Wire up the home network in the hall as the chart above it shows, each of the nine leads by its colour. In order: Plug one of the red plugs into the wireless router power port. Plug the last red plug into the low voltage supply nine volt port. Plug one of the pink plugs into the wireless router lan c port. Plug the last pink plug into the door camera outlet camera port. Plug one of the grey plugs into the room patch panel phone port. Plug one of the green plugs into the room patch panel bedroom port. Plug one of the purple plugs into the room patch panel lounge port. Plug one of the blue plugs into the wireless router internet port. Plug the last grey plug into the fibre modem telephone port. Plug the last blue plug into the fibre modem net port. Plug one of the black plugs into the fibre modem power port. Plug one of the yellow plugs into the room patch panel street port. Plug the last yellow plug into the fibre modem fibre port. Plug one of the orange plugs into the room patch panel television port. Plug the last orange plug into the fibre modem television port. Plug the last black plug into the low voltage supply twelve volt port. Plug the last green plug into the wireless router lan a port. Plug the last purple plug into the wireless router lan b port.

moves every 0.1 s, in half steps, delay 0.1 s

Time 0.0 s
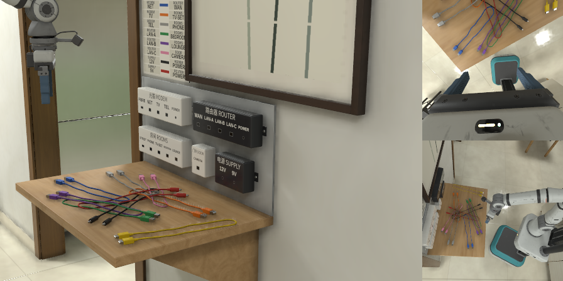C513 R391569653499600500519500402110e323469606

hold
B500500494
B500500480
B500500458
R502500498 B500500438
R502500496 B499500425
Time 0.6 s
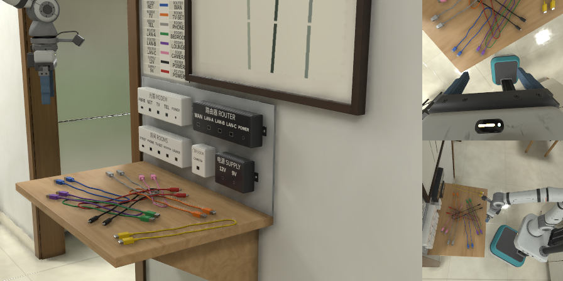C513 R393569651499600500516500401110e324469605

B499499421
B499499426
B500497442
B501497462
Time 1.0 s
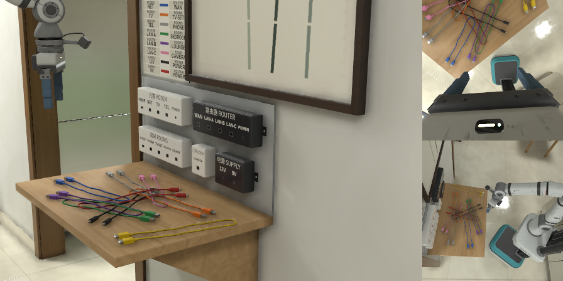C513 R401569634499600500502500400110e325469600

R500500502 B507497478
R500500502 B516496487
R504502500 B526497495
B534498503
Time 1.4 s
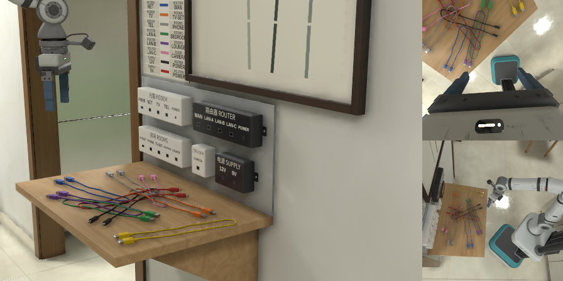C513 R406569626499600500495500400110e329469597

R500500504 B541498508
B546499509
B548499510
B548500510
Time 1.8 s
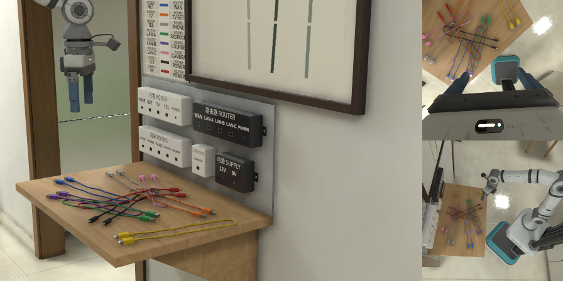C513 R423569624499600500493500400110e345469596

B546500510
B542500510
B535500510
B526501511
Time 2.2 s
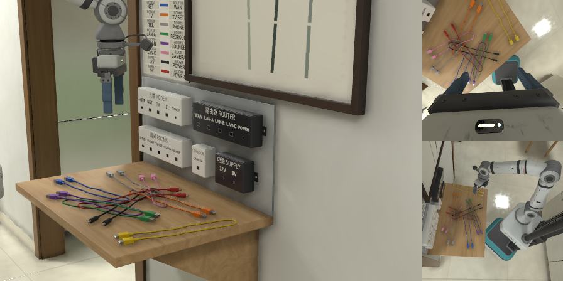C513 R442569623499600500493500400110e364469595

B516501511
hold
hold
hold
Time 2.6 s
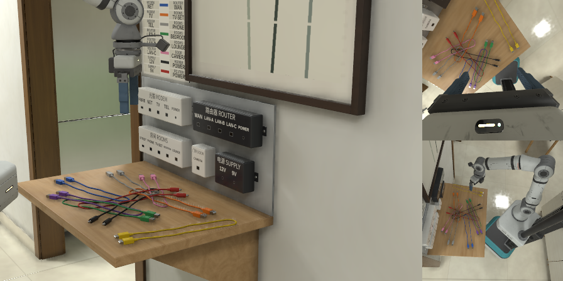C513 R450569623499600500494500400110e372469594

hold
hold
hold
R507496521500496496460 B500500500
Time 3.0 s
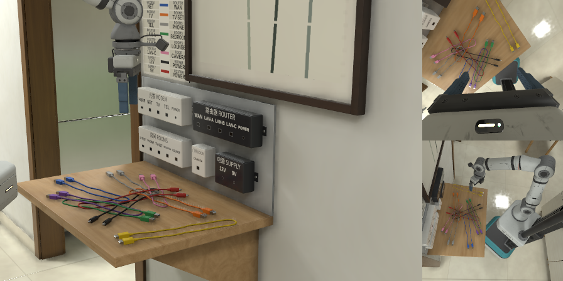C513 R449569623499600500495500400110e372469594

R515494541501490490460
R524492562499484486460
R527488574499482482500
R532484588502478478460
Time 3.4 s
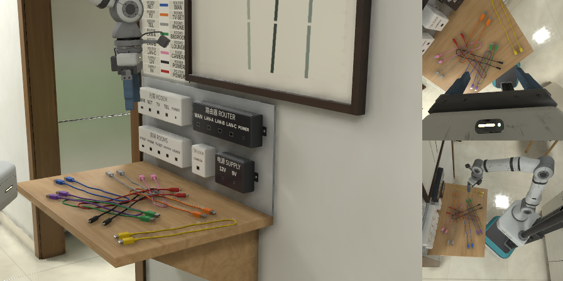C513 R452568631505600500501500400101e372469597

R537484599504476476460
R537484603504476476460
R539482605506474474460
R537482603508474474460
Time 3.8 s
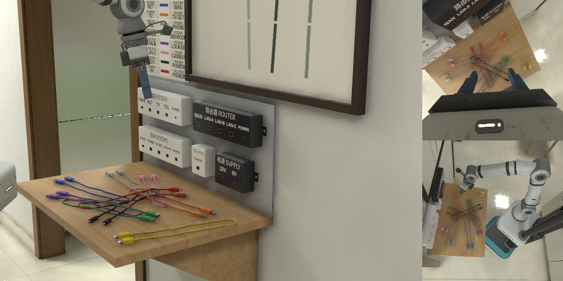C513 R459565650521598503517499401065e375471603

R535482601508476476464
R532486590507480480500
R527488578507482484500
R520490558505490490500
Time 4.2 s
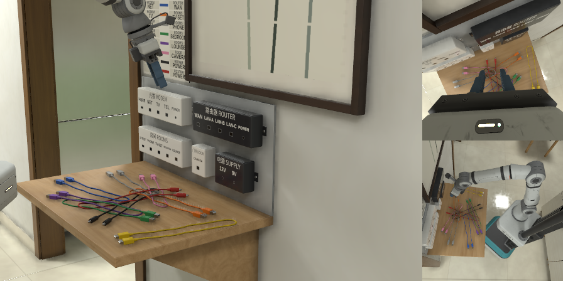C513 R467562671535593512534500406029e378473610

R515492543
R508496525
hold
hold
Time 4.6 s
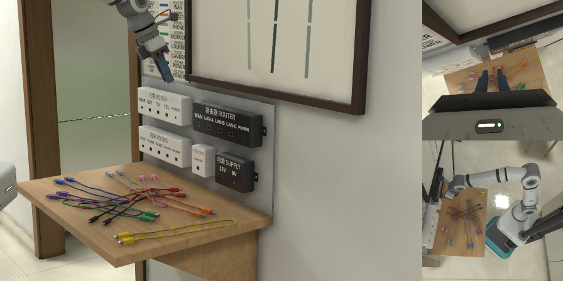C513 R470560681538591515538500407020e381476614

hold
hold
R500504500
R500512500e500512500
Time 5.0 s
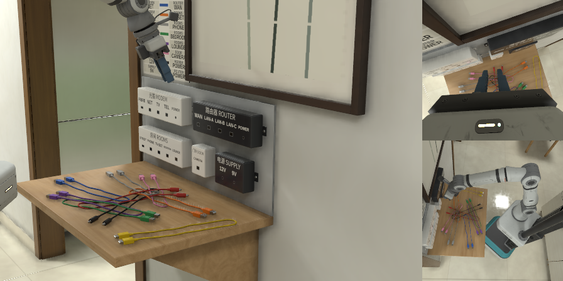C513 R470560681538591516538500407020e381476614

R500522500e500524500
R500532500e500534500
R500538500e500538500
R498546500e502542502
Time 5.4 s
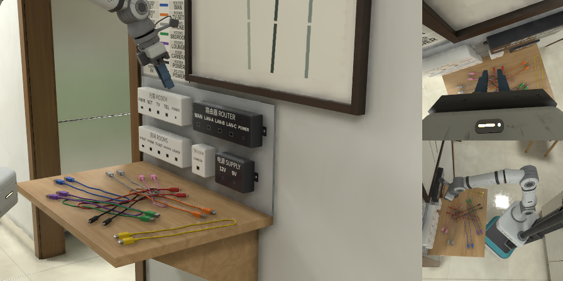C513 R470566681538591516538500407020e381480614

R500552500e502544502
R500550500e502544502
R500544500e500544500
R500540500e498544500
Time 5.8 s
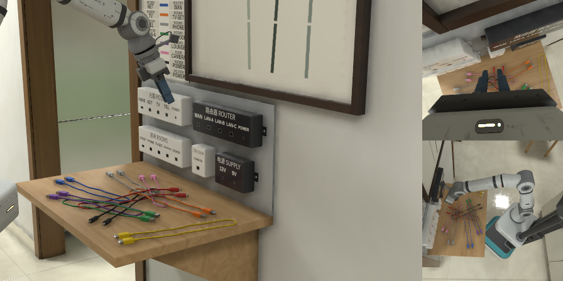C513 R470576681538591516538500407020e381489615

R500540500e498544500
R500542500e500544500
R500544500e500544500
R500546500e500544500
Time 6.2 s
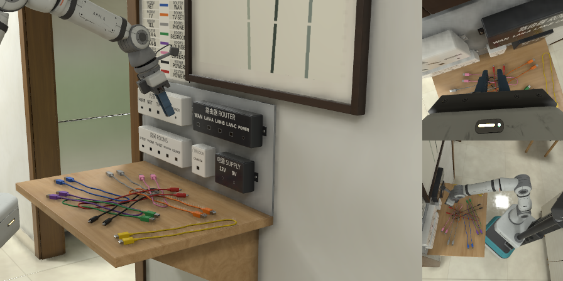C513 R470585681538591516538500407020e381498615

R500542500e500544500
R500542500e500544500
R498542500e500544500
R498544500e500544500
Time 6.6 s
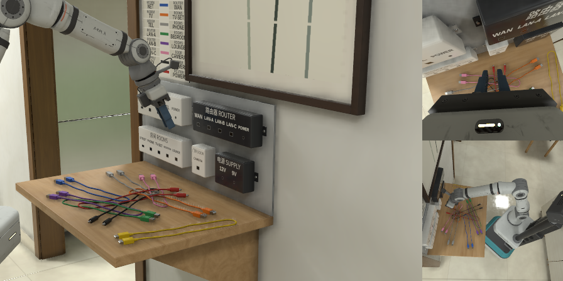C513 R470594681538591516538500407020e381507615

R500542500e500544500
R500542498e500544500
R500544498e500544500
R500544500e500544500
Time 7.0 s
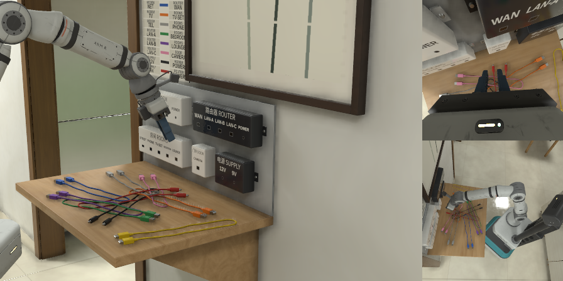C513 R470603681538591516538500407020e381516614

R500544500e500544500
R500542500e500544500
R500542500e500544500
R500542500e500544500
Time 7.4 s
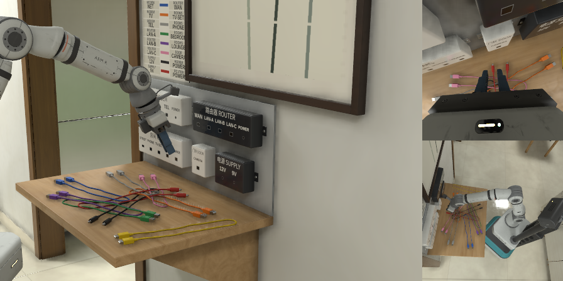C513 R470613681538591516538500407020e381526614

R500544500e500544500
R500544500e500544500
R500542500e500544500
R500538500e498544500
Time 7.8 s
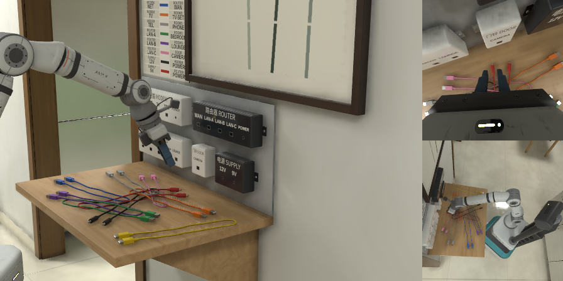C513 R470622681538591516538500407020e381535614

R500530500e496542498
R498520500e498530498
R498510500
R500504500
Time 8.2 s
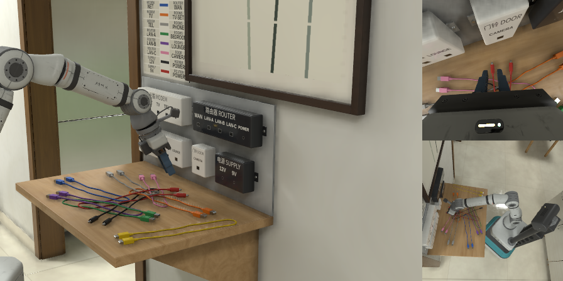C513 R470627681538591516538500407020e381543614

hold
hold
hold
hold
R502518502
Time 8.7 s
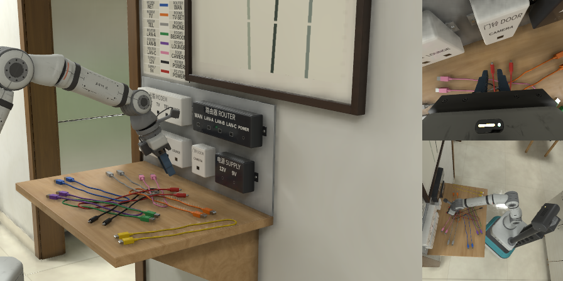C513 R470628681538591516538500407020e381543614

R506538504
R510550507
R510548505500498500500
R506540502
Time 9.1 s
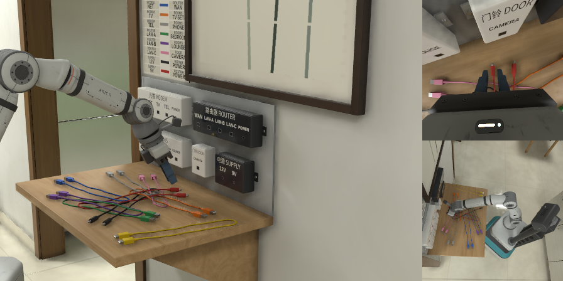C513 R471635682538591516538500407020e383545616

R504530502
R502516502
hold
hold
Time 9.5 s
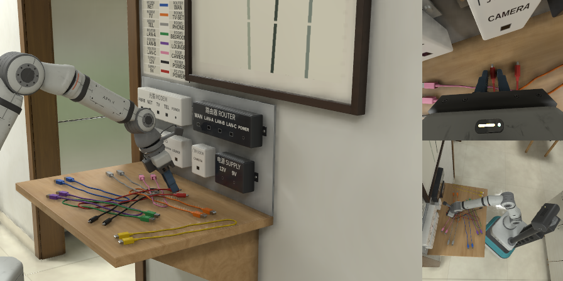C513 R472641682538591516538500408020e386547618

hold
R500500500500500500480
hold
hold
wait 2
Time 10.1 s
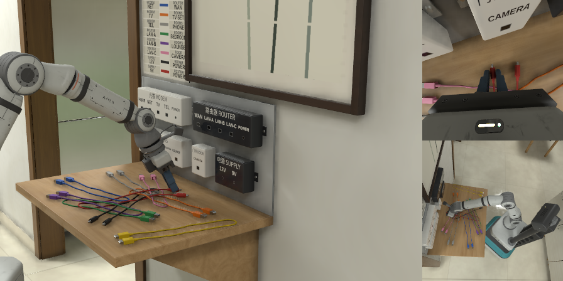C513 R472640682538591516538500408011e386547618

hold
R500496498
R498478496
R498456494
R499432486500498500500
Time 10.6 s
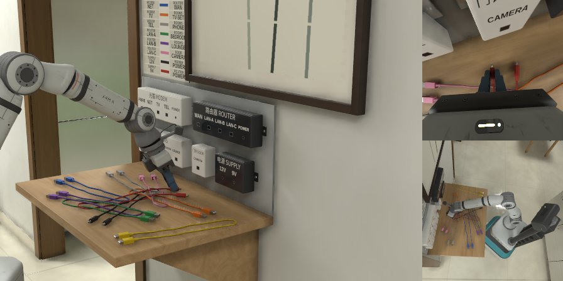C513 R472639682538591516538500408010e385546618

R499420480500496498500
R501402482500494496500
R503392490500494496500
R504388494502494496500
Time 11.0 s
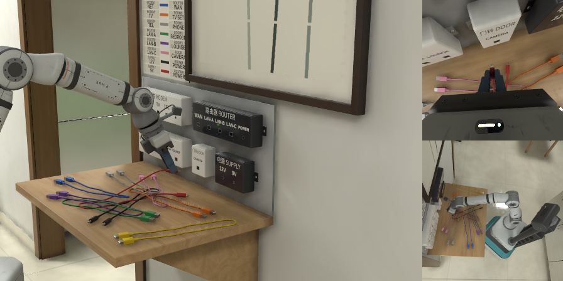C513 R472623679539591517541500409010e380542612

R507390490502492496500
R520398471502492496500
R533412452502492496500
R549436429502494496500
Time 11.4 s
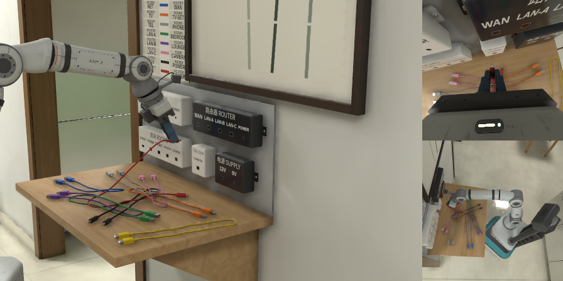C513 R474600676540589521546500411010e377540608

R558458418500494496500
R562478410500494496500
R562486408502492496500
R563488406502492496500
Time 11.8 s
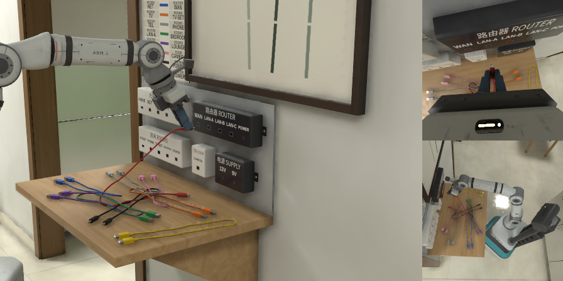C513 R485590660541588524550500413010e379539602

R563488406500494496500
R560490408500494496500
R560494414502494496500
R558508438502494496500
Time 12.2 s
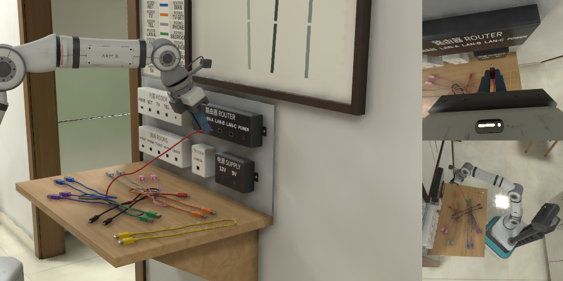C513 R498587641542587527555500416010e385541597

R556520468500494496500
R548520497
R539514513
R521506515
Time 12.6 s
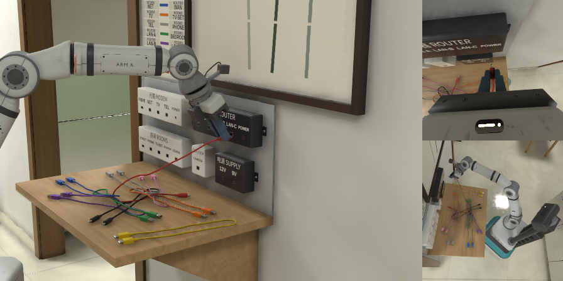C513 R510590632542585530558500419010e394545595

hold
hold
hold
R500500500
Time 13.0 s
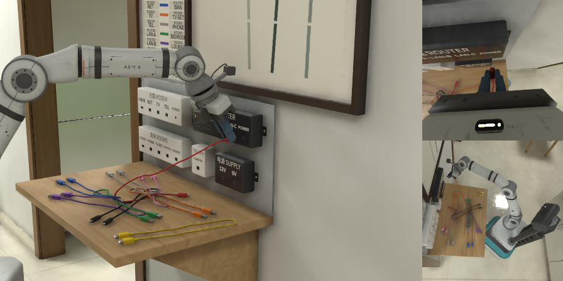C513 R512591634543585530558500419010e397546596

R504500502
R508502505502500500500
R510502507
R510502507
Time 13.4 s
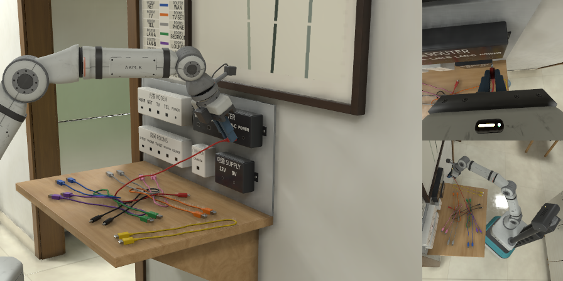C513 R513591635543585530558500418010e397547596

R509500509
R510502507
R510500507
R508498507
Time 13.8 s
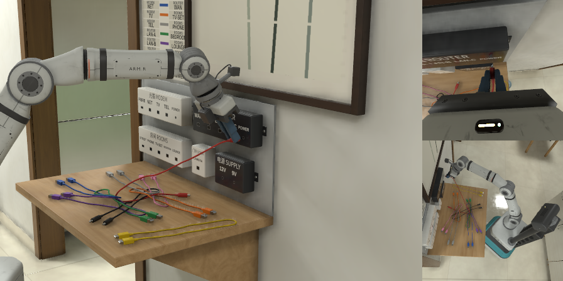C513 R515592636543585531558500418010e400548597

R508498507
R508500507
R510500507
R512500507
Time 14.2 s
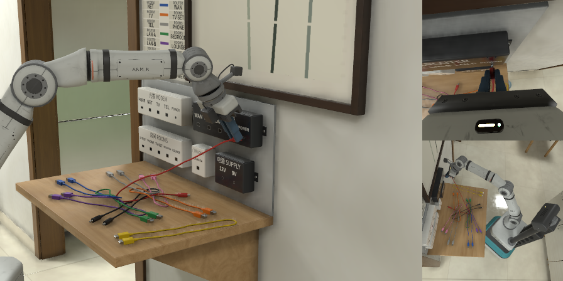C513 R517592637542585530558500418010e402550598

R513500509
R513500509
R517502511
R519502513
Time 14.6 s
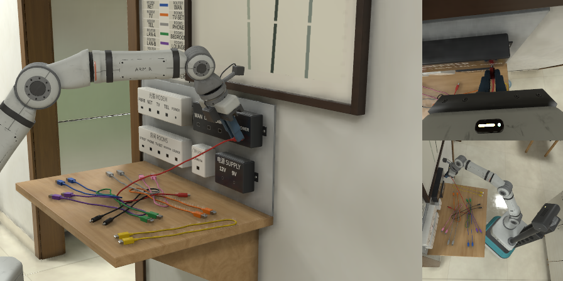C513 R517592638541586530558500419010e403551598

R521502513
R519500511
R521500513
R525500516
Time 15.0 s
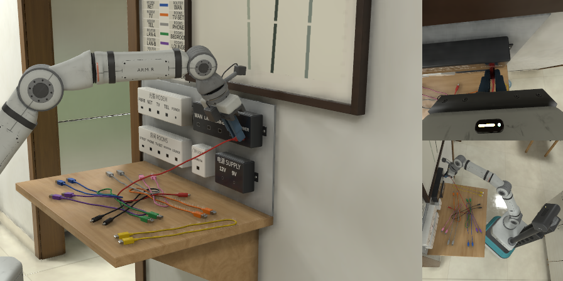C513 R518592638541586530558501419010e405552599

R504502502500500498500
R506502502502500496500
hold
hold
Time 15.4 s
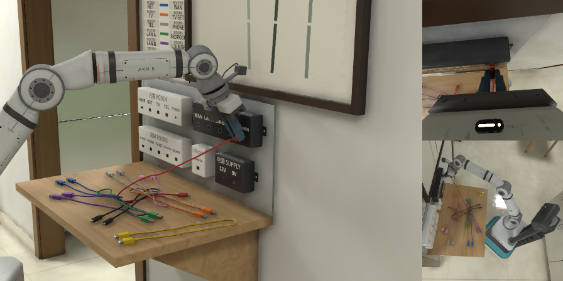C513 R518592638541586530558501419010e405552599

hold
hold
R502500500502500496500
R500500498
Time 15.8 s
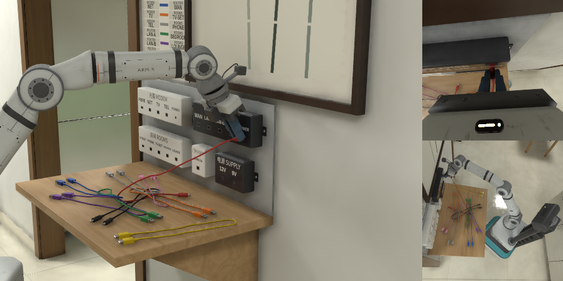C513 R518592638541586530558501419010e405552599

hold
hold
hold
R500500498500502500510
R500500498500502500509
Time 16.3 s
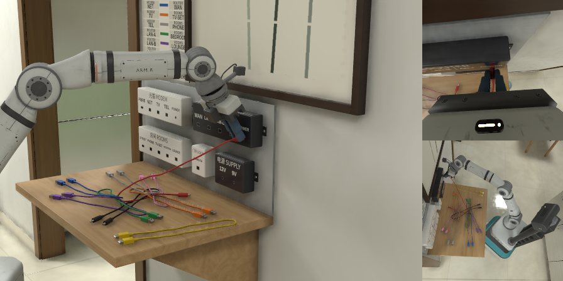C513 R518592638542585531559501419010e403551598

hold
hold
hold
hold
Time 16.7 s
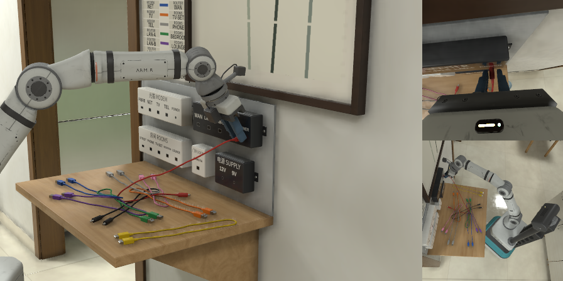C513 R518592638542585531558501418019e403551598

R485486491
R469470480
R454452469
R446452470498502500500
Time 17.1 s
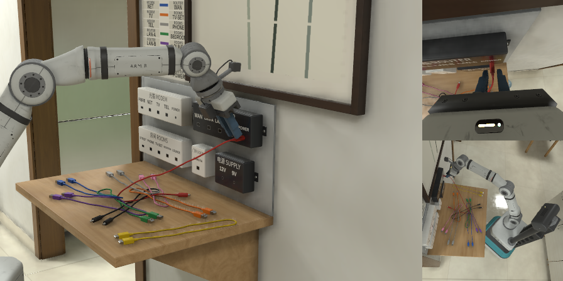C513 R514588636542585531558501418019e400549597

R432476499498510502500
R421508537496516504500
R427536563496518506500
R441554568498518506500
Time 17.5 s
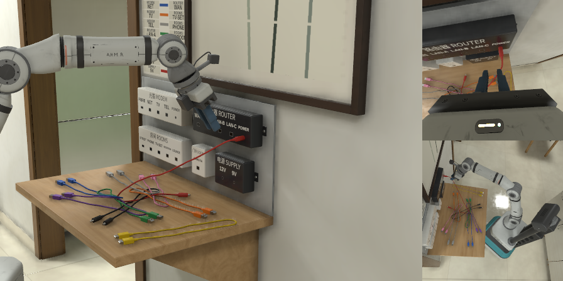C513 R500585638543586526551500414019e387542596

R451572565498516506500
R456584559498514504500
R458588555498514504500
R458586555500514504500
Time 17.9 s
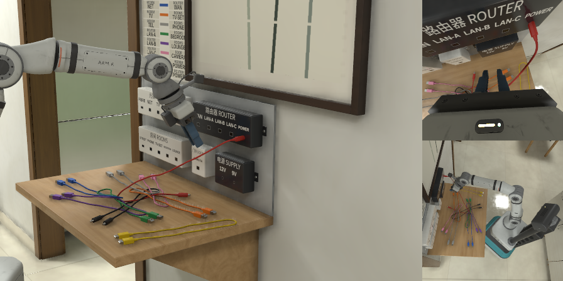C513 R490601651543588519541499409019e381540600

R456582557500516506500
R456578557498516506500
R460572553498514504500
R469564548500512504500
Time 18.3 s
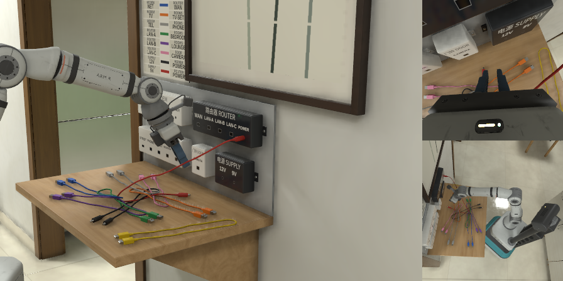C513 R481618662542590513530499405019e380540606

R478550535500508504500
R486540523500504502500
R493522514
hold
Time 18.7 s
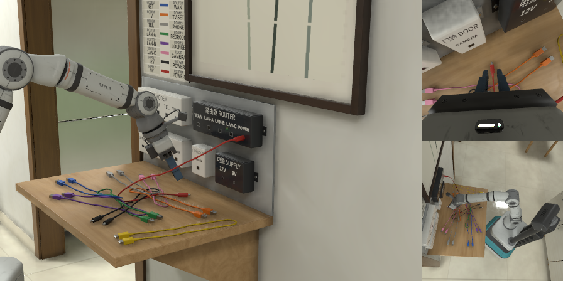C513 R476628669541591510525499403019e382542611

R500500500
hold
R502502500
R504516500500502502500
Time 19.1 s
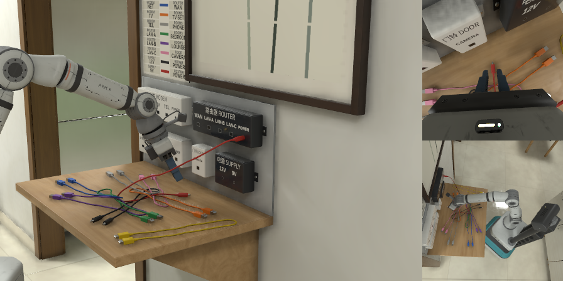C513 R476628669541591510525500403019e382543611

R508534501
R510546501
R510546501502502500500
R508538501
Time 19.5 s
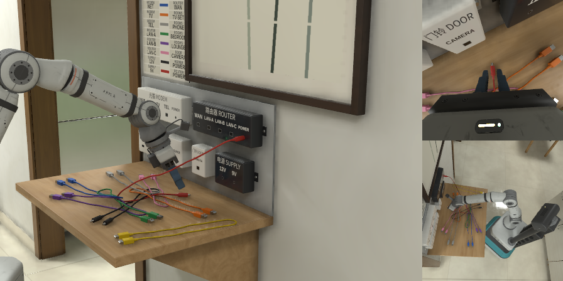C513 R478635670540591510524500403019e385544613

R506528500500500500500
hold
R500504500
hold
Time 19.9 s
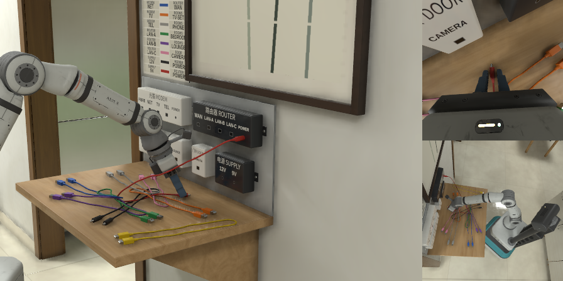C513 R479640670540591510524500403019e388546614

hold
R500500500500500500481
hold
hold
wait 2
